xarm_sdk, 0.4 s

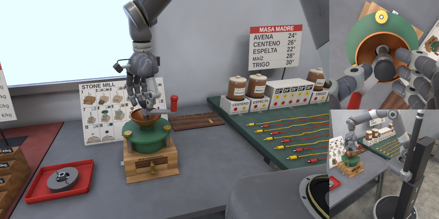R 527 306 273, 4 3 -100, 88 47 5, 39, tips 0 -31 176, 30 25 177, 0 31 179, -30 26 177. Base. Camera -80 323 533, 89 -13 -44, -16 -99 -3
arm.set_servo_cartesian([527.5, 306.3, 273.1, 177.3, -0.6, 118.1])
arm.set_gripper_position(218)
arm.move_thumb(0.0, -31.2, 176.0)
arm.move_index(30.3, 25.2, 177.1)
arm.move_middle(0.0, 31.1, 179.1)
arm.move_ring(-30.3, 25.6, 177.0)
base.move(0.0, 0.0, 0.0)

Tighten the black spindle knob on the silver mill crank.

arm.set_servo_cartesian([527.9, 306.2, 273.2, 177.3, -0.6, 119.3])
arm.set_gripper_position(278)
arm.move_thumb(0.0, -38.1, 175.9)
arm.move_index(30.3, 34.6, 178.1)
arm.move_middle(0.0, 36.3, 178.5)
arm.move_ring(-30.3, 35.2, 178.1)
base.move(-0.1, 0.0, 0.0)
